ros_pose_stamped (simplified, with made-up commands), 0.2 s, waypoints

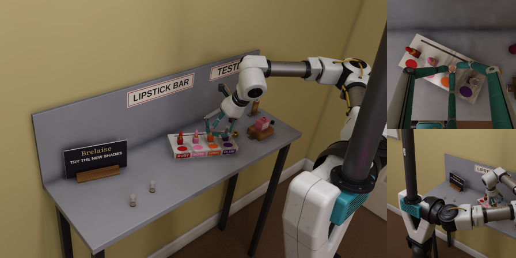R 570 -212 78, 45 0 -90, -46 -86 -23, 18, tips 0 -15 198, 22 7 199, -6 5 195. Base. Camera -152 680 858, 56 -61 -56, -68 -73 11
pose: {position: {x: 0.5698, y: -0.2116, z: 0.0782}, orientation: {x: -0.938, y: 0.262, z: -0.221, w: 0.060}}
gripper: {position: 0.0179}
thumb: {thumb_x: 0.0000, thumb_y: -0.0155, thumb_z: 0.1978}
index: {index_x: 0.0216, index_y: 0.0073, index_z: 0.1993}
middle: {middle_x: -0.0058, middle_y: 0.0051, middle_z: 0.1952}
base: {forward: 0.0000, left: 0.0000, turn_left: 0.000}

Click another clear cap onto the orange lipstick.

pose: {position: {x: 0.5704, y: -0.2121, z: 0.0877}, orientation: {x: -0.937, y: 0.262, z: -0.221, w: 0.060}}
gripper: {position: 0.0344}
thumb: {thumb_x: 0.0000, thumb_y: -0.0218, thumb_z: 0.1988}
index: {index_x: 0.0236, index_y: 0.0123, index_z: 0.1993}
middle: {middle_x: -0.0198, middle_y: 0.0121, middle_z: 0.1982}
base: {forward: 0.0000, left: 0.0001, turn_left: 0.000}
